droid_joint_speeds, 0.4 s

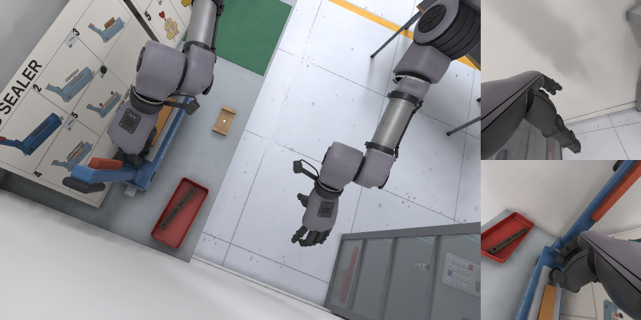R joints -1 17 88 -2 -54 33, 474 -433 93, 1 -1 -100, 89 -45 1, 16, tips 17 37 121, 22 69 126, 5 66 124, -11 40 65, -27 38 59. L joints 29 -16 35 148 31 -154, 569 -19 -3, 0 0 -100, -100 0 0, 96, tips 15 12 123, 26 -105 124, 5 -106 125, -16 -106 122, -40 -102 103. Torso joints 614. Base. Camera 674 -308 774, -29 14 -95, -10 98 18

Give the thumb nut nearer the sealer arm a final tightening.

[0.00, 0.38, 0.02, 1.37, 0.09, -1.68, 0.91, 0.003, 0.031, -0.001, -0.003, -0.018, 0.000, 0.000, -0.021, 0.000, 0.000, 0.000, 0.000, 0.000, 0.000, 0.000, -0.01, 0.00, 0.02, 0.01, 0.01, -0.01, 0.00, 0.000, 0.000, 0.000, 0.000, 0.000, 0.000, 0.000, 0.000, 0.000, 0.000, 0.000, 0.000, 0.000, 0.000, 0.000, -0.001, 0.000, 0.000, 0.000]
